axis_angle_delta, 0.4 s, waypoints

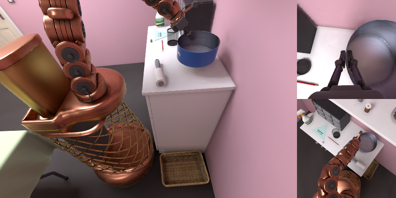R 577 268 988, 62 12 -78, 17 -98 -1, 6. Camera 409 -482 1323, -12 67 -73, 99 3 -13

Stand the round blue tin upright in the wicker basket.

position: 0.5 -15.2 0.7; rotation: -0.98 -0.14 0.16 4.6; gripper: 0.1
